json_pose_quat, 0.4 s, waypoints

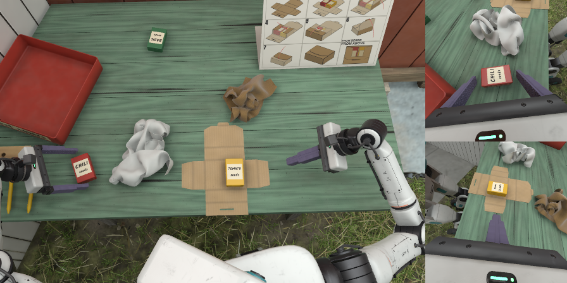R 377 -284 95, 14 60 -79, 97 -23 0, 0. L 554 356 34, 8 -64 -77, -99 -12 0, 116. Base. Camera 121 32 1144, 34 -9 -94, -27 -96 0
{"right": {"position": [0.377, -0.284, 0.095], "rotation": [0.200, -0.742, -0.588, -0.255], "gripper": 0.000}, "left": {"position": [0.554, 0.356, 0.034], "rotation": [0.227, 0.705, -0.622, 0.256], "gripper": 0.116}, "base": [0.000, 0.000, 0.000]}

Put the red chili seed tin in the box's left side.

{"right": {"position": [0.377, -0.285, 0.095]}, "left": {"position": [0.554, 0.348, 0.023]}}
